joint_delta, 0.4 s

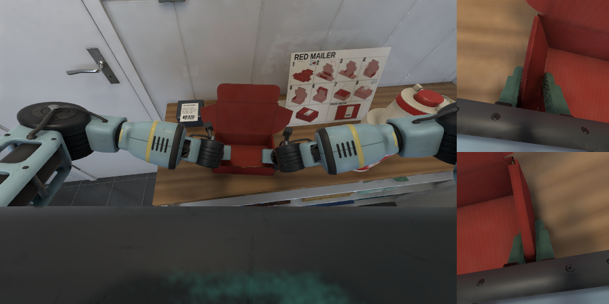R joints 106 37 -122 117 33 -67 106, 479 -174 20, 54 -3 -84, -5 -100 1, 9. L joints 99 20 -109 108 35 -75 100, 491 45 36, 56 -3 -83, -5 -100 0, 30. Torso joints 453. Base. Head 0 57. Camera 154 0 554, 54 0 -84, 0 -100 0

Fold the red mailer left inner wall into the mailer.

R483497493492459500516491 L499514498502497505495482 T499 B500500500
